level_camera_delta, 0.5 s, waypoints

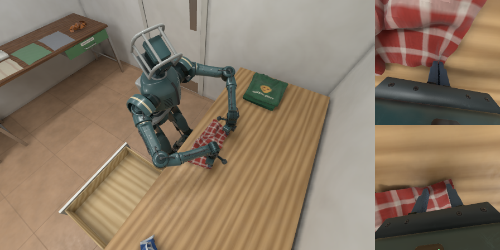R 118 1077 445, 0 100 0, -42 0 -91, 44. L 262 1087 679, 0 100 -1, 66 1 75, 2. Base. Camera 1902, -3 82 57, 100 4 0

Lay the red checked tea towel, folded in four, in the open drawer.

R500506500500500500500 L500504501500500500499 B500500500
